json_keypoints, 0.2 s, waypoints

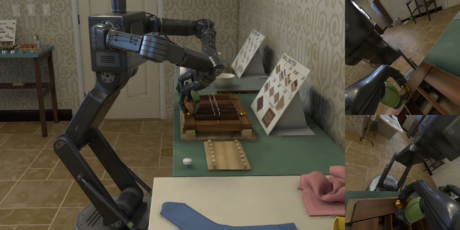R 376 -156 77, -1 1 -100, -95 32 1, 25, tips 15 26 124, 24 66 125, 6 66 126, -10 43 57, -22 42 51. L 310 87 78, -1 0 -100, 99 -10 -1, 26, tips 15 -26 124, 23 -66 125, 6 -67 125, -10 -42 58, -22 -41 53. Base. Camera 766 -1799 588, -26 92 -30, 96 27 -2
{"right": {"points": [377.4, -157.3, 197.0, 397.9, -163.1, 76.8, 354.8, -148.6, 77.3], "thumb": [14.9, 25.6, 124.2], "index": [23.7, 65.7, 125.1], "middle": [5.8, 66.4, 125.6], "ring": [-10.5, 42.6, 56.7], "little": [-22.4, 41.6, 51.3]}, "left": {"points": [311.6, 86.9, 198.0, 333.0, 85.0, 77.7, 287.6, 89.6, 78.2], "thumb": [15.1, -26.1, 124.4], "index": [23.3, -66.5, 125.3], "middle": [6.3, -67.1, 125.2], "ring": [-9.7, -41.6, 58.5], "little": [-22.2, -40.6, 52.7]}, "base": [0.0, 0.0, 0.000]}

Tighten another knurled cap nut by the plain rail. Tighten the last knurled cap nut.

{"right": {"points": [376.7, -155.9, 197.2, 398.8, -152.4, 77.0, 352.7, -160.5, 77.5], "thumb": [14.8, 25.8, 124.3], "index": [23.7, 67.5, 125.1], "middle": [5.8, 67.8, 125.7], "ring": [-10.4, 40.8, 61.8], "little": [-21.3, 39.9, 55.5]}, "left": {"points": [311.4, 88.6, 198.2, 331.3, 97.1, 77.9, 288.7, 79.6, 78.5], "thumb": [15.2, -26.2, 124.4], "index": [23.3, -66.9, 125.3], "middle": [6.3, -67.4, 125.2], "ring": [-9.7, -40.8, 62.6], "little": [-21.7, -40.1, 56.2]}, "base": [0.0, -0.1, 0.000]}
